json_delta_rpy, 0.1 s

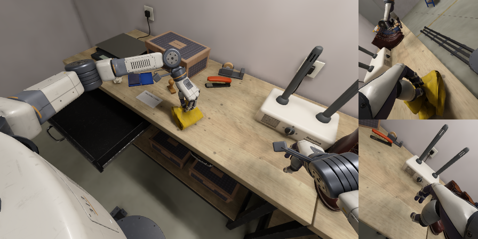R 566 -334 1032, 9 1 -100, 99 7 9, 34, tips 15 22 125, 24 71 125, 6 71 125, -10 40 66, -21 39 60. L 600 87 973, 0 2 -100, 4 100 2, 0, tips 14 -37 125, 24 -51 125, 6 -51 126, -10 -42 56, -22 -42 51. Base. Camera 166 -186 1510, 52 37 -77, 61 -79 3

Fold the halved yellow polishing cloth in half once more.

{"left": {"position": {"x": -2.1, "y": -0.1, "z": 17.8}, "rotation": {"roll": -0.2, "pitch": 0.1, "yaw": 0.5}, "thumb": {"thumb_x": -0.1, "thumb_y": 1.2, "thumb_z": 1.1}, "middle": {"middle_x": -0.1, "middle_y": -0.1, "middle_z": 1.1}}}
